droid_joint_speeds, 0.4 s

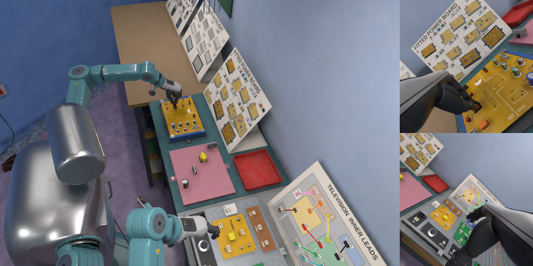R joints 137 65 -73 130 98 -102 65, 404 -252 1120, 0 0 -100, 100 0 0, 96, tips 15 -12 123, 21 106 124, 4 106 125. L joints 116 90 -99 105 80 -56 17, 519 485 922, 4 0 -100, -100 1 -4, 0, tips 15 -39 125, 18 -49 125, 6 -44 67. Torso joints 195. Base. Camera 318 -536 1916, 20 61 -76, 96 -28 3

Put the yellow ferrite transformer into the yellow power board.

[-0.01, 0.00, -0.01, 0.01, -0.01, 0.01, 0.00, 0.00, 0.000, 0.000, 0.000, 0.000, 0.000, 0.000, 0.000, 0.000, 0.000, -0.01, -0.25, 0.04, 0.02, 0.47, 0.04, -0.65, 0.70, -0.001, 0.059, 0.004, -0.006, -0.065, 0.004, 0.000, -0.001, 0.011, 0.003, 0.000, 0.000, 0.000]
